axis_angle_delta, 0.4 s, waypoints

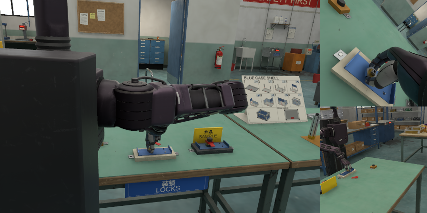R 468 -187 34, -1 0 -100, 95 30 -1, 22, tips 12 22 104, 19 57 105, 5 57 105, -9 36 47, -18 35 43. Base. Camera -447 -227 504, 95 1 -30, 3 -100 5

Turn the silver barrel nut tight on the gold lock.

position: 0.0 0.1 -0.2; rotation: 0.00 0.00 -1.00 51.2; gripper: 0.7; thumb: 0.3 1.7 -0.5; index: 0.0 -1.0 -0.2; middle: 0.0 -0.8 -0.3; ring: 0.0 -0.1 0.1; little: 0.1 -0.1 0.1
base: 0.0 0.0 0.0
